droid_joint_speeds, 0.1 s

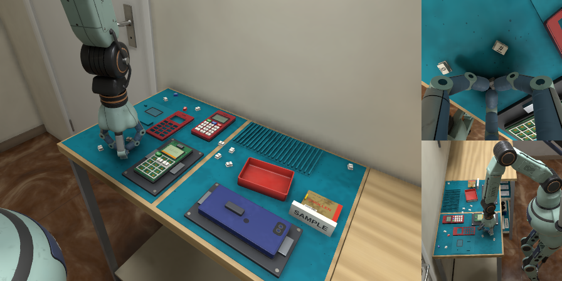R joints -16 37 127 -7 11 95, 356 111 6, 0 0 -100, 31 -95 0, 9, tips 0 -13 133, 11 6 133, -11 6 133. Torso joints 310. Base. Camera 34 -376 471, 66 44 -61, 58 -81 4

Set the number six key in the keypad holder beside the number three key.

[0.04, -0.21, 0.05, 0.10, 0.16, -0.19, 1.00, 0.000, 0.000, 0.000, -0.011, -0.004, -0.005, 0.014, -0.012, -0.011, 0.000, 0.000, 0.000, 0.00]
